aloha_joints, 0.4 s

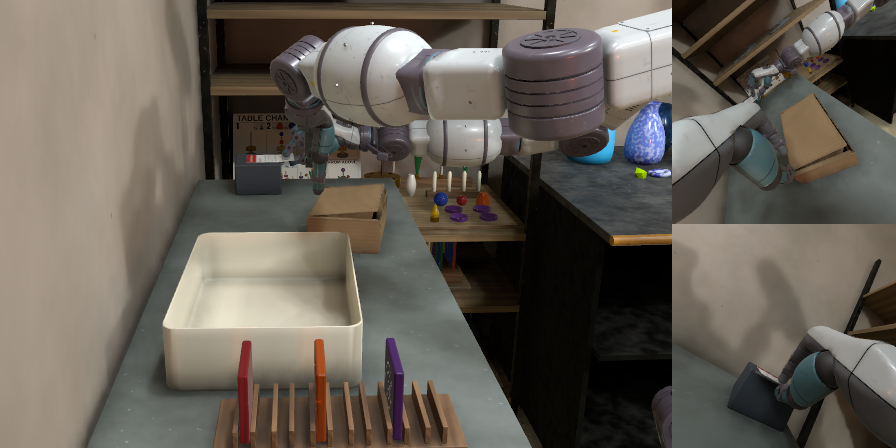R joints 43 39 -22 70 9 4 35, 925 -461 84, 81 7 -58, 58 5 81, 0, tips 21 45 153, 24 69 155, 9 54 93. L joints 91 24 -80 69 104 -61 -49, 809 -28 139, 0 -2 -100, -10 100 -2, 8, tips 22 -38 153, 23 -79 155, 9 -54 93. Torso joints 526. Base. Camera 650 1313 504, 9 -94 -32, -100 -10 1
[1.593, 0.419, -1.402, 1.198, 1.814, -1.056, -0.849, 0.07, 0.022, -0.038, 0.153, 0.023, -0.079, 0.155, 0.009, -0.054, 0.093, 0.750, 0.678, -0.375, 1.214, 0.155, 0.075, 0.603, 0.00, 0.021, 0.045, 0.153, 0.024, 0.069, 0.155, 0.009, 0.054, 0.093, 0.526, 0.000, 0.000, 0.000]

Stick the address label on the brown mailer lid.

[1.594, 0.420, -1.402, 1.199, 1.813, -1.056, -0.848, 0.07, 0.022, -0.038, 0.153, 0.023, -0.079, 0.155, 0.009, -0.054, 0.092, 0.745, 0.731, -0.374, 1.312, 0.180, -0.002, 0.624, 0.00, 0.022, 0.052, 0.151, 0.025, 0.062, 0.153, 0.009, 0.054, 0.089, 0.526, 0.000, 0.000, 0.000]
